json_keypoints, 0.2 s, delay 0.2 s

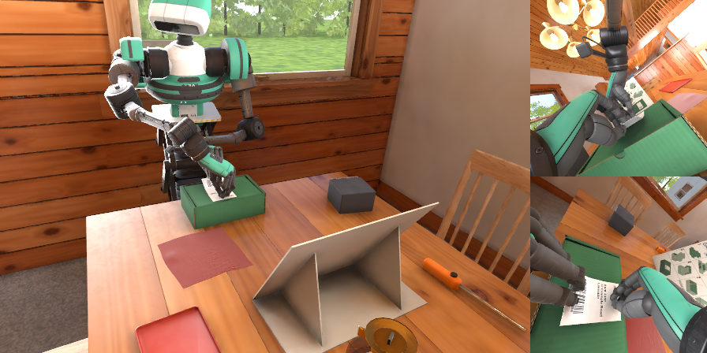R 653 -4 90, 1 -1 -100, 33 95 -1, 0, tips 15 43 124, 23 50 125, 5 49 125, -10 43 56, -22 42 51. L 561 -13 106, 78 11 -61, -61 -6 -79, 0, tips 15 -38 123, 24 -52 125, 5 -52 125, -11 -43 56, -22 -42 51. Base. Camera 1580 -226 607, -84 33 -44, 35 94 4
{"right": {"points": [651.0, -2.4, 210.4, 649.3, -13.1, 90.5, 655.8, 5.8, 90.4], "thumb": [14.8, 43.2, 123.7], "index": [23.0, 50.4, 124.8], "middle": [5.4, 49.0, 124.9], "ring": [-10.4, 43.0, 56.5], "little": [-22.0, 42.1, 51.2]}, "left": {"points": [467.4, -26.3, 179.7, 555.0, -13.3, 98.0, 567.2, -12.1, 113.8], "thumb": [14.7, -38.0, 123.5], "index": [23.6, -52.0, 125.0], "middle": [5.5, -51.8, 124.7], "ring": [-10.5, -43.0, 55.9], "little": [-22.0, -42.1, 50.6]}, "base": [0.0, 0.0, 0.000]}

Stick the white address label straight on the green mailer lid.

{"right": {"points": [651.3, -1.9, 205.4, 649.4, -12.5, 85.5, 655.9, 6.4, 85.4], "thumb": [16.7, 56.4, 118.8], "index": [22.2, 45.9, 122.8], "middle": [5.2, 43.3, 121.9], "ring": [-10.7, 43.2, 56.2], "little": [-21.7, 42.0, 51.6]}, "left": {"points": [468.8, -25.7, 179.4, 549.8, -13.5, 89.4, 574.7, -11.0, 121.4], "thumb": [14.7, -26.0, 123.9], "index": [23.5, -63.2, 124.9], "middle": [5.5, -62.7, 125.1], "ring": [-10.5, -42.4, 59.5], "little": [-21.5, -40.5, 53.7]}}
